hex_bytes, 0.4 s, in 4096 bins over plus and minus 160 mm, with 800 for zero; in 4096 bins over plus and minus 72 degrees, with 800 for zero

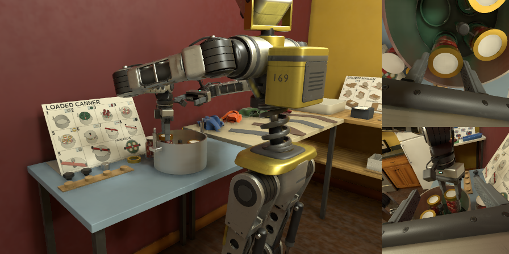R -21 209 1304, -59 13 -80, -81 0 59, 100. L -105 337 1188, 0 100 0, 26 0 -96, 58. Base. Camera 469, 0 24 97, 100 0 0

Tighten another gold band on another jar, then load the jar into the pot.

7FD7FA7F68008008001677F77FA8397FD7FF7E48FF800800800
